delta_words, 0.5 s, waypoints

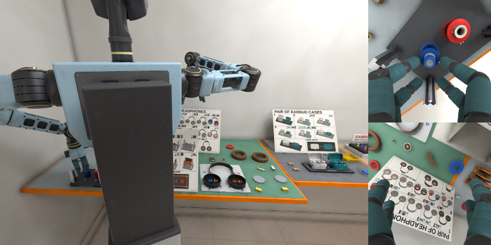R 45 211 937, 0 100 0, -93 0 -37, 112, tips 19 -66 131, 19 66 131, -19 66 131, -19 -66 131. L -521 524 726, 2 100 2, 67 0 -74, 27, tips 19 22 131, 19 -21 130, -19 -19 131, -19 20 131. Base. Camera 590, 0 35 94, 100 0 0

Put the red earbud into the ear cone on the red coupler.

R right 0i500500500 L right 4 up 29 away 10 ccw 2 close 1t500499500i500500501m500498500r500501500
